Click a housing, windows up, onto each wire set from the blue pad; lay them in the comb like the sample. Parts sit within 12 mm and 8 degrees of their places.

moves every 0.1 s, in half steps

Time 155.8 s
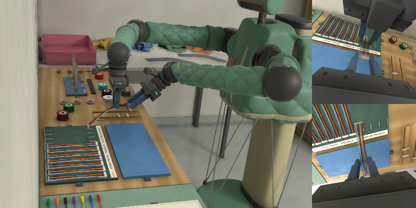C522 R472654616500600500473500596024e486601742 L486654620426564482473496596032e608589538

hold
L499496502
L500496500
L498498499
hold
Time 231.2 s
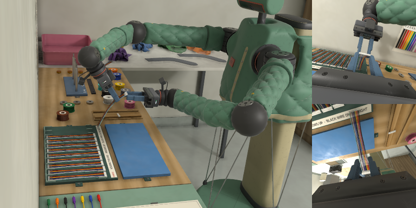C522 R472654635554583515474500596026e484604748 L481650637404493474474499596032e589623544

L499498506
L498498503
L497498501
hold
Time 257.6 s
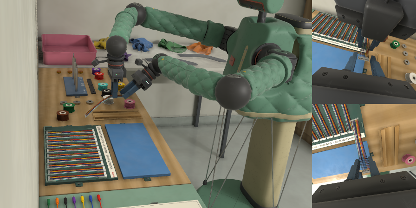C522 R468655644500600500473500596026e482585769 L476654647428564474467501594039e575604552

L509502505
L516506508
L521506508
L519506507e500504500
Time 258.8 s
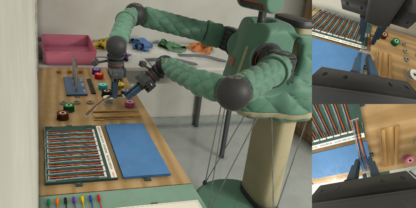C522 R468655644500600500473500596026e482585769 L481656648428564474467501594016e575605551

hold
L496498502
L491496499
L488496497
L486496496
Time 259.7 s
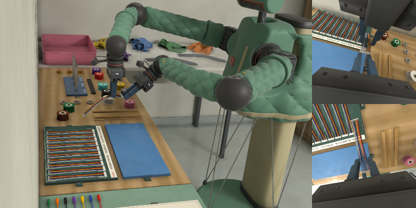C522 R466654644498600500473500596026e482584769 L478656647428565474467501594016e575605551

hold
L489496498
L497496501
L505496503
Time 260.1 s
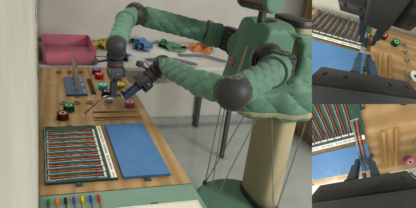C522 R467654644498600500473500596026e482584769 L478656648429565474467501594016e575605551

L511496505
L515496507
L513498506e499500502
hold
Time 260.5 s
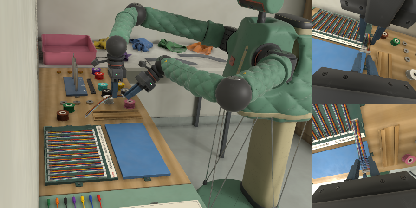C522 R468655644500600500473500596026e482585769 L481656648428564474467501594016e575605551

L502496504
L501494503
R497498501 L504496500500500500506
R471504494 L518498494
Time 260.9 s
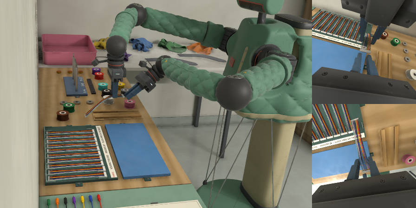C522 R468655644500600500473500596026e482585769 L481656648428564474467501594016e575605551

R441510485500502500500 L530500486500502500516
R419516478499504502500 L530502471
R409516476499504502500 L522502457500502500509
R402518477499504502500 L517502454500504500500e556504471
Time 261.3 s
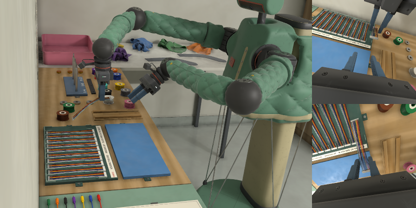C522 R455657640500600500475500597026e482590762 L486657643428564474467501595040e584606546

R404518476499504502500 L515502453500504500510
R410522477499504502500 L515502453500504500500
R420530481499504502500 L515504453500504500510
R457540490 L515502453
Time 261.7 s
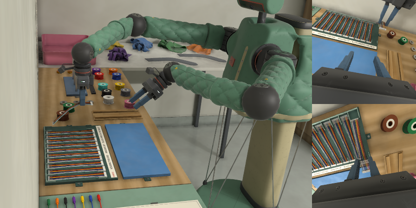C522 R434663634501600500478500598026e484596751 L489658632427564477471501596061e597607540

R494552501 L515502453500502500509
R521556508 L514502455500504500500e555506483
R526554511e499536494 L514500459e552502480
R525558509e500534488 L510500473500502500500
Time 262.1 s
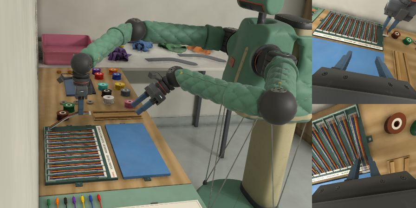C522 R435675635500600500478500598026e483602752 L491659622427564479473501596070e609608536

R516554505e501538487
R510550504e502544482
R502540504e503538480
R502526504e503528476
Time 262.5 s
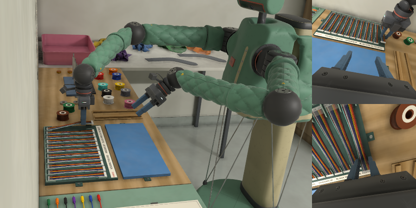C522 R437686635500600500478500598026e483607752 L492660621427565479473501596070e611608535

hold
hold
hold
hold
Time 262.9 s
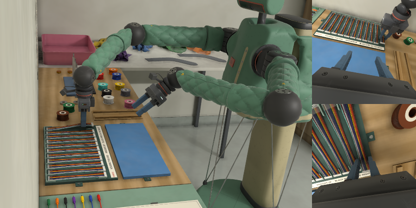C522 R437687635500600500478500598026e483607752 L492660621427564479473501596070e611608535

hold
R501502503499500506500
R502506504497500512500
R502508504497500517500
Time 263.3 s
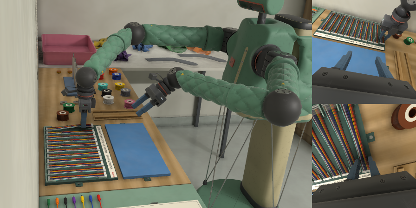C522 R437688635495600499478500598026e482607753 L492660621427565479473501596070e611608535

R502508504495500516500
R502506501496500510500
R502500501498500503510
R502498501499500502506
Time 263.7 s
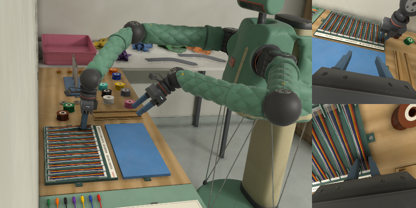C522 R437689635489599497478500598036e482606755 L492660621427565479473501596070e611608535

hold
hold
hold
hold
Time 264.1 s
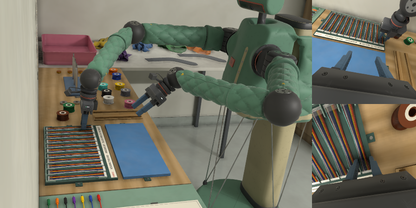C522 R437690635488599497478501598032e482606755 L492660621427565479473501596070e611608535

hold
hold
R502496501
R502496501502500501500
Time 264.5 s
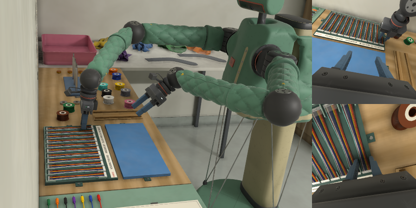C522 R437690635488599497478500598032e482606755 L492660621427565479473501596070e611608535

hold
hold
hold
R501462503
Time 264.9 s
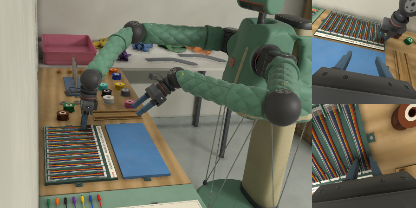C522 R437689635488599498478500598032e482605755 L492660621427565479473501596070e611608535

R500428507500500500513
R497398517
R495392530500500500529
R489386540
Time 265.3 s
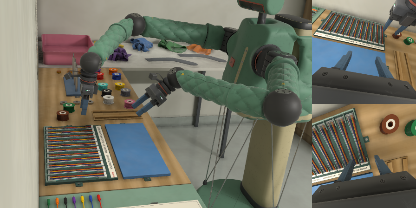C522 R436670639488599498478500598061e482596759 L492660621427564479473501596070e611608535

R490392543498500499509
R490406539
R493426531
R497458517
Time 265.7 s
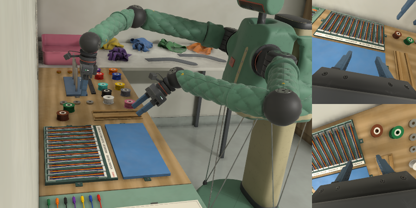C522 R434652646488599497478500598070e482587767 L492660621427565479473501596070e611608535

R500484507
hold
L501496503
hold
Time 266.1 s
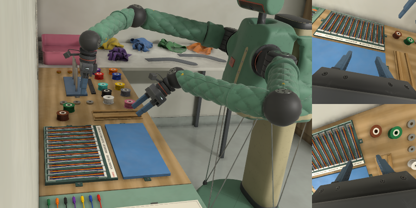C522 R434652646488599497478500598070e482587768 L492660621427565479473501596070e611608535

hold
hold
hold
hold
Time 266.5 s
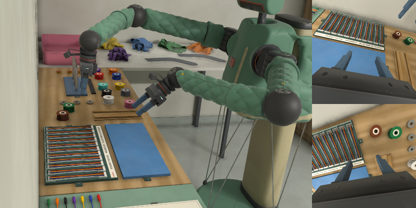C522 R434652646488599497478500598070e482587768 L492660621427565479473501596070e611608535

hold
hold
hold
hold
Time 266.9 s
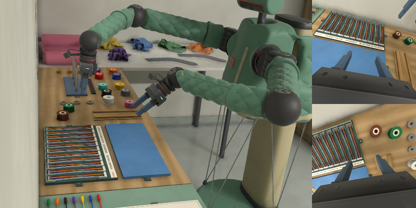C522 R434652646488599497478500598070e482587768 L492660621427565479473501596070e611608535

done
